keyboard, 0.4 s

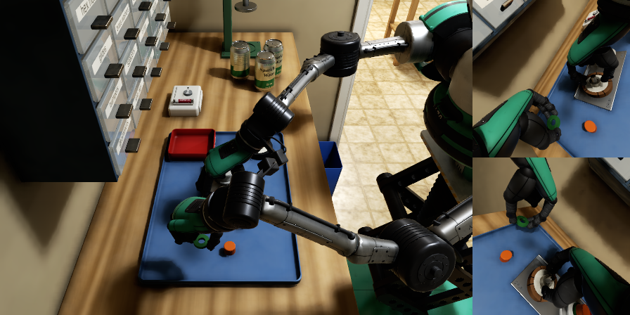R -31 621 551, -1 100 0, -98 -1 -21, 31, tips 15 25 124, 24 71 125, 6 72 125, -10 40 65, -21 39 59. L -69 593 416, 0 100 0, 83 0 -57, 22, tips 15 -26 124, 24 -63 126, 6 -64 125, -10 -43 56, -22 -42 51. Base. Camera 681, 0 68 73, 100 1 0

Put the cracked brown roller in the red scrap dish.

R> f9 z3 thumb 0 -4 1 index 0 1 1 middle 0 0 1 little 0 0 2 L> x15
